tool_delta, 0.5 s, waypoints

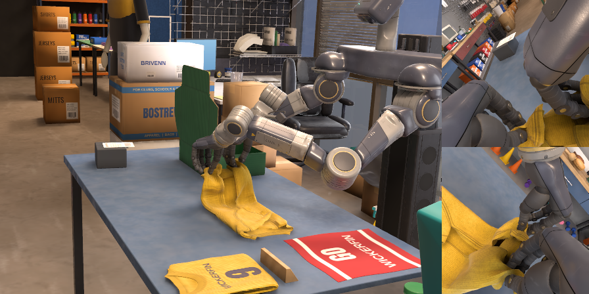R 67 464 1712, -5 100 8, -89 -1 -46, 2, tips 15 40 124, 22 57 125, 5 57 126, -13 52 122, -28 53 109. L -23 467 1663, -10 97 21, 64 22 -73, 0, tips 15 -37 125, 21 -52 126, 6 -53 126, -13 -47 122, -27 -49 109. Base. Camera 1385, 1 23 97, 100 -3 0

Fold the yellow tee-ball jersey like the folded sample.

R558503481500496500498t506538479i498482492m500487494r500500500l500500500 L486548474508502503499t505461478i497524488m499513492r500499500l499500500 B500500500
